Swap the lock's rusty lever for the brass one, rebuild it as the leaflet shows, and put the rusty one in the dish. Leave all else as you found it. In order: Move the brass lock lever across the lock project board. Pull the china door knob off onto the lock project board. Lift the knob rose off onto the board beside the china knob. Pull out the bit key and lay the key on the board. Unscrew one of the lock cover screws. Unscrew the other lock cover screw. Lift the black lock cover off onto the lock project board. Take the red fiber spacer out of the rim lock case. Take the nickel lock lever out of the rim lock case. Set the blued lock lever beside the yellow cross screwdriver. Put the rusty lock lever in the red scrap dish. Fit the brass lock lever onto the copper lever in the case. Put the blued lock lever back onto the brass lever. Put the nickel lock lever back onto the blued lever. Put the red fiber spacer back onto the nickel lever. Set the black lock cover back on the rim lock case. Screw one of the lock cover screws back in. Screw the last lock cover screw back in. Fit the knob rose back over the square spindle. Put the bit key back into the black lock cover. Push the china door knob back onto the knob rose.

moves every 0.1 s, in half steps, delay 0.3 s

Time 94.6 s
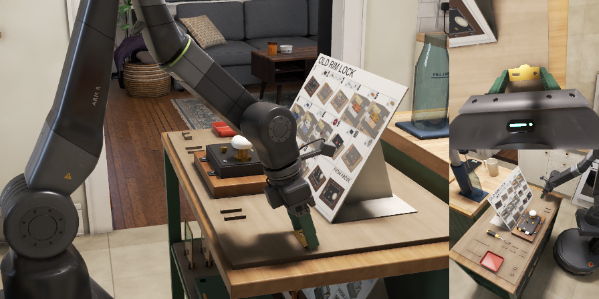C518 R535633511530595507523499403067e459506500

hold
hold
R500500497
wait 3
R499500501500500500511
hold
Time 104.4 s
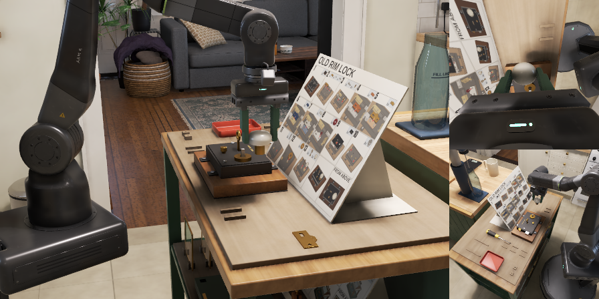C518 R518602556500600501403500478051e438504579

R502582487
R499568498
R497550503
R497530503
R498518501
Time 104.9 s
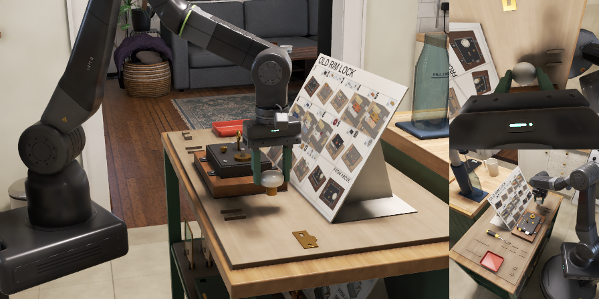C518 R522622547500600500403500478051e451510574

R498506501
hold
hold
hold
R497498500500500500519
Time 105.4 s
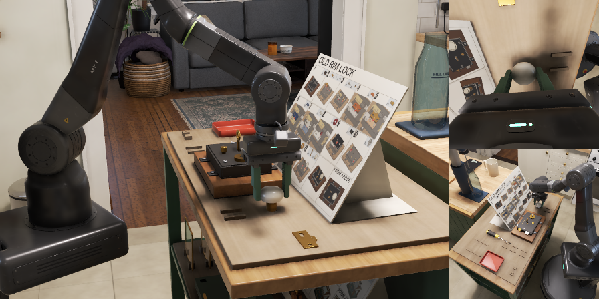C518 R521627547500600500403500478051e453511574

hold
hold
R498498501
hold
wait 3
R498486501
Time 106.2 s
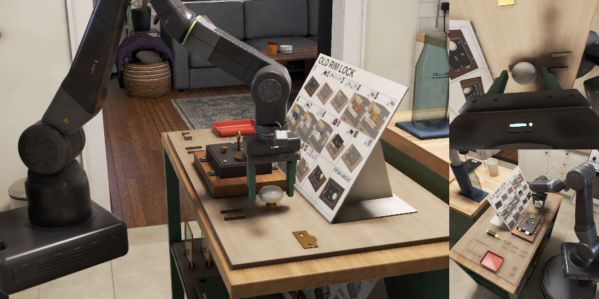C518 R521627547500600500403500478070e453511574

R498472501
R497458500
R497450503
R493438517
R487430535500500500493
R476444561
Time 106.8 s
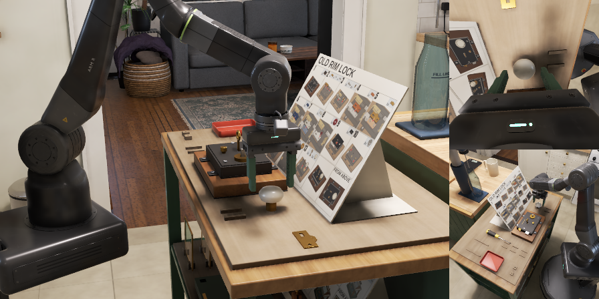C518 R521619547500600500403500478070e449509574

R467470581
R463488592
R463496595500500500493
R465502594
R467504587501500502494
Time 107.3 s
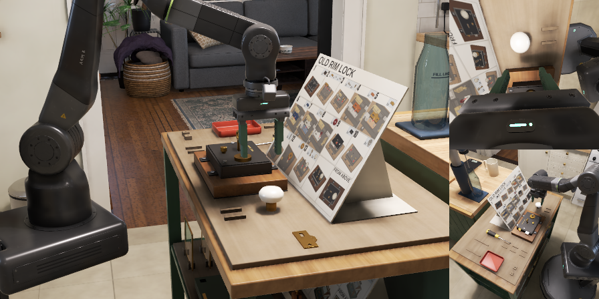C518 R515607564500600500403500478063e436503582

R474510565
R483514538
R492510518
hold
R498500501
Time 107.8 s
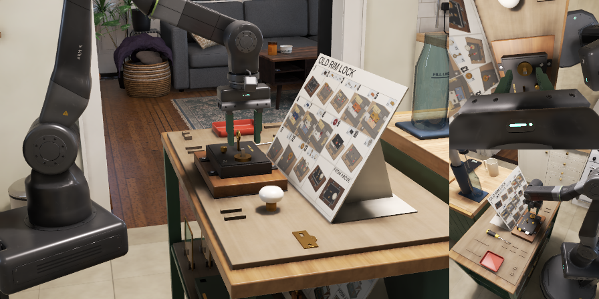C518 R508609584500600499403499478050e430501587

hold
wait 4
R498514501
R498526501
R499530498499500498500
R499526498
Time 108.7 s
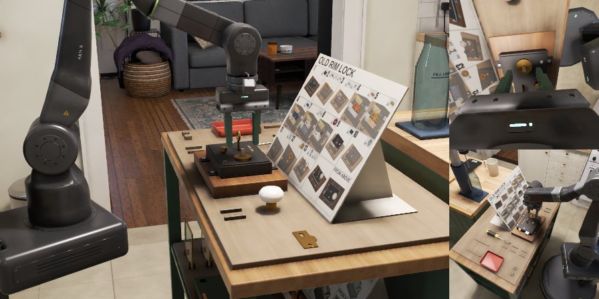C518 R508610585500600500403500478050e431502587

R497520500
R498512501
hold
hold
R497500500
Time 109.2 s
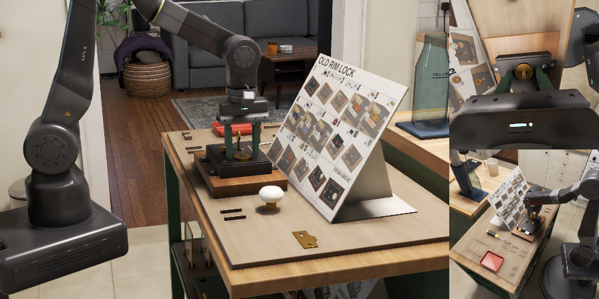C518 R508617585500600499403500478050e434503588

hold
R500500500500502500495
R500498500
R497498500500500500495
R497498500500498500495
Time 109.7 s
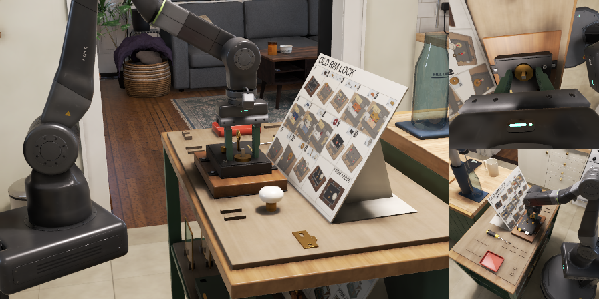C518 R508618585500600499402500478050e434503588

hold
hold
hold
R498500501502502499495
hold
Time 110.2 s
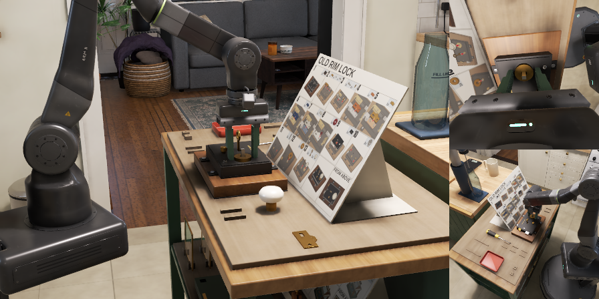C518 R508618585500600499403500478040e434503588

R498500501500500500495
R498500501500500500504
R498500501500500500500
hold
hold
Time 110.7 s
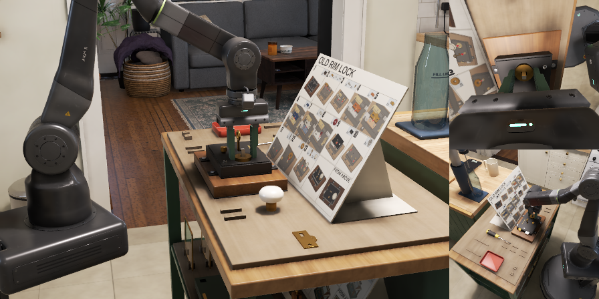C518 R508618585500600500402500478039e434503588

R499488498
R499476498
R498458501
R499448496
R508456467
R519472433
R528492413
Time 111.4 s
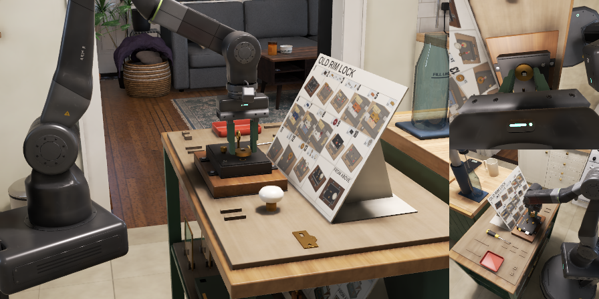C518 R508611585500600500402500478039e430501587

R528512410
R523544425
R515570447
R508584472
R502582490
